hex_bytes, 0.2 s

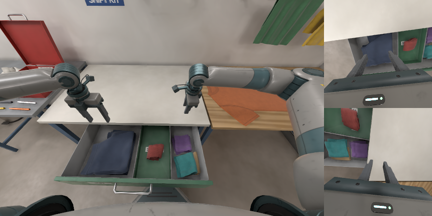R 142 497 429, 0 98 20, 0 -20 98, 40. L -328 476 333, 0 100 -1, 100 0 0, 80. Base. Head 0 49. Camera 798, 0 76 65, 100 0 0

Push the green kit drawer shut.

8087F27F17F87FE800B0C7EF7F87FA8008008006035EB87D7FF800800
